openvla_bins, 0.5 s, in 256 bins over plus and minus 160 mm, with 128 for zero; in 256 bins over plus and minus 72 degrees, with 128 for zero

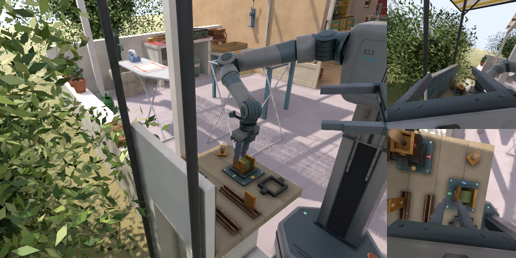R 218 128 1115, -6 79 61, 81 -32 49, 34. L 344 -59 614, -91 -5 41, 32 -71 63, 128. Camera 1583, -4 -87 -49

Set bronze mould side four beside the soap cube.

68 164 70 110 135 117 67 128 128 128 128 128 128 255
